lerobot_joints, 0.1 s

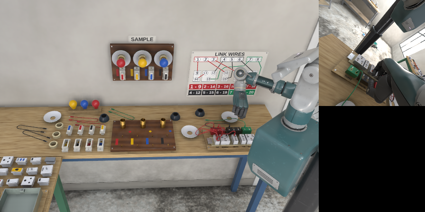R joints 47 63 -49 92 -71 108 65, 405 -290 958, 0 9 -100, -80 60 6, 4, tips 18 33 106, 18 61 108, 6 43 74, -10 41 66, -21 39 60. Torso joints 751. Base. Camera -182 772 1916, 59 -51 -63, -63 -78 3
{"j1.pos": 46.6, "j2.pos": 62.6, "j3.pos": -48.5, "j4.pos": 92.5, "j5.pos": -70.6, "j6.pos": 107.9, "j7.pos": 64.9, "grip.pos": 5, "thumb_x.pos": 17.6, "thumb_y.pos": 32.8, "thumb_z.pos": 106.4, "index_x.pos": 18.0, "index_y.pos": 61.2, "index_z.pos": 107.8, "middle_x.pos": 5.9, "middle_y.pos": 43.2, "middle_z.pos": 73.9, "ring_x.pos": -9.6, "ring_y.pos": 40.5, "ring_z.pos": 65.8, "little_x.pos": -21.3, "little_y.pos": 39.2, "little_z.pos": 59.6, "t1.pos": 750.5, "forward.pos": 0.0, "left.pos": 0.0, "turn_left.pos": 0.0}

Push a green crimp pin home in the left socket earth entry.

{"j1.pos": 56.8, "j2.pos": 59.5, "j3.pos": -60.5, "j4.pos": 89.5, "j5.pos": -71.7, "j6.pos": 112.3, "j7.pos": 53.5, "grip.pos": 5, "thumb_x.pos": 17.7, "thumb_y.pos": 32.1, "thumb_z.pos": 106.8, "index_x.pos": 18.0, "index_y.pos": 60.8, "index_z.pos": 107.6, "middle_x.pos": 5.8, "middle_y.pos": 43.3, "middle_z.pos": 73.9, "ring_x.pos": -9.6, "ring_y.pos": 40.6, "ring_z.pos": 66.0, "little_x.pos": -20.8, "little_y.pos": 39.4, "little_z.pos": 59.6, "t1.pos": 752.0, "forward.pos": 0.0, "left.pos": 0.0, "turn_left.pos": 0.0}
